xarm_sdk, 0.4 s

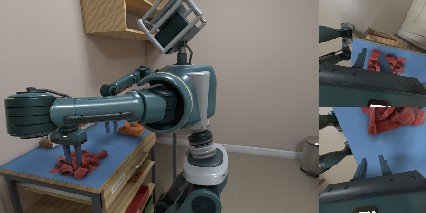R 402 -67 916, 1 -1 -100, 100 0 1, 34. L 396 221 916, 0 -1 -100, 100 1 0, 35. Base. Camera -110 754 1303, 28 -92 -27, -96 -29 -2
right.set_servo_cartesian([402.0, -66.9, 916.0, 179.2, 0.5, 89.7])
right.set_gripper_position(266)
left.set_servo_cartesian([396.1, 220.5, 915.9, -179.9, 0.7, 90.5])
left.set_gripper_position(271)
base.move(0.0, 0.0, 0.0)

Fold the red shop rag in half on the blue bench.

right.set_servo_cartesian([412.6, -15.3, 882.8, 177.7, 0.3, 89.7])
left.set_servo_cartesian([409.0, 188.8, 882.0, -180.7, 0.4, 90.5])
